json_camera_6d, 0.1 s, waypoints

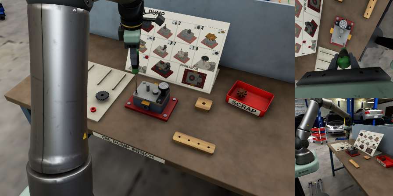R -45 -139 845, 1 71 70, -2 70 -71, 33. Camera 741, -1 -71 -70
{"arm": {"position": [-0.045, -0.139, 0.845], "rotation": [1.000, 0.006, -0.027, -0.023, 0.703, -0.711], "gripper": 0.033}}

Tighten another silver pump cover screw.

{"arm": {"position": [-0.045, -0.140, 0.844], "rotation": [0.901, -0.314, 0.299, 0.433, 0.630, -0.645], "gripper": 0.001}}
